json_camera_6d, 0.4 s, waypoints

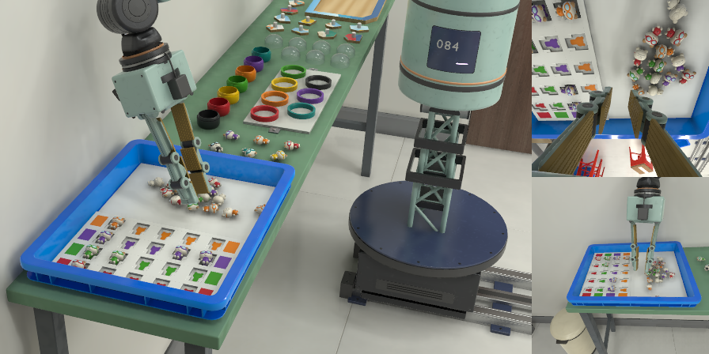R -133 17 1466, 30 90 31, 48 -43 76, 31. Camera 847, 3 -86 -51
{"arm": {"position": [-0.133, 0.017, 1.466], "rotation": [-0.820, 0.082, 0.566, 0.485, -0.427, 0.764], "gripper": 0.031}}

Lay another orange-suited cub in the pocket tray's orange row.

{"arm": {"position": [-0.086, 0.029, 1.487], "rotation": [-0.873, 0.354, 0.335, 0.125, -0.502, 0.856], "gripper": 0.031}}
